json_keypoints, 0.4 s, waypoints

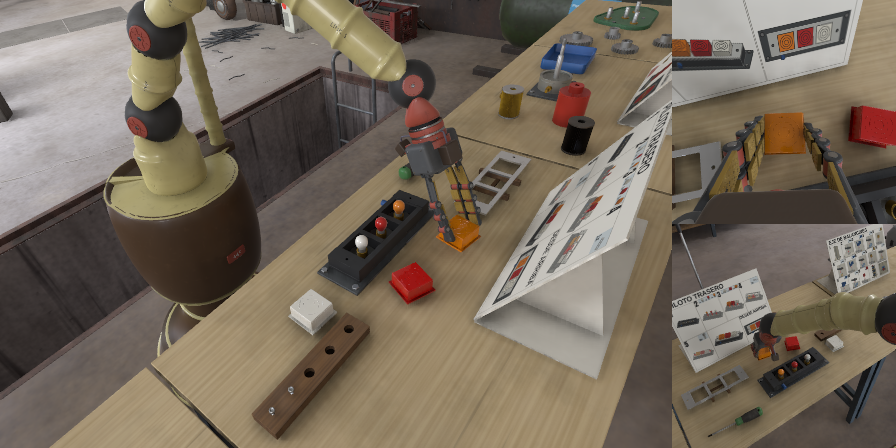R 758 160 62, 45 -9 -89, -18 -98 0, 52. Base. Camera 1005 -461 628, -51 56 -65, 78 62 -8
{"arm": {"points": [703.7, 169.9, 168.4, 764.6, 195.0, 61.8, 751.3, 124.0, 61.9]}, "base": [0.0, 0.0, 0.000]}

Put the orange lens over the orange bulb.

{"arm": {"points": [651.4, 171.8, 232.3, 702.9, 191.4, 121.2, 696.3, 129.5, 124.8]}, "base": [0.0, 0.1, 0.000]}
